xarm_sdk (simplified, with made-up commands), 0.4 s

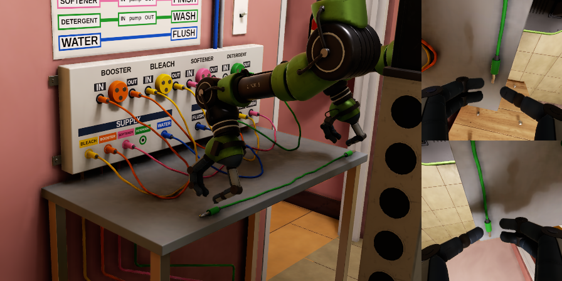R 244 -332 48, 13 -31 -94, 99 1 14, 24, tips 0 -21 129, 12 20 131, -12 20 131. L 239 272 42, 11 31 -94, -99 -1 -12, 24, tips 0 21 129, 12 -20 131, -12 -20 130. Base. Camera -532 1157 530, 63 -72 -29, -75 -66 4
right.set_servo_cartesian([244.3, -331.6, 48.3, 171.8, 17.7, 88.0])
right.set_gripper_position(163)
right.move_thumb(0.0, -21.3, 129.4)
right.move_index(11.5, 20.2, 130.7)
right.move_middle(-11.5, 19.9, 130.6)
left.set_servo_cartesian([238.6, 272.3, 42.0, -172.6, 17.8, -87.0])
left.set_gripper_position(164)
left.move_thumb(0.0, 21.4, 129.5)
left.move_index(11.5, -19.8, 130.5)
left.move_middle(-11.5, -20.4, 130.4)
base.move(0.0, 0.0, 0.0)

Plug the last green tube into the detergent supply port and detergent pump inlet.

right.set_servo_cartesian([242.4, -334.3, 43.5, 172.2, 17.8, 87.2])
right.move_thumb(0.0, -21.5, 129.3)
right.move_index(11.5, 20.8, 131.2)
right.move_middle(-11.5, 19.3, 130.7)
left.set_servo_cartesian([238.7, 272.3, 41.9, -172.6, 17.8, -87.0])
left.move_thumb(0.0, 21.1, 129.2)
left.move_index(11.5, -19.9, 130.4)
left.move_middle(-11.5, -20.5, 130.3)
base.move(0.2, -0.1, 0.0)
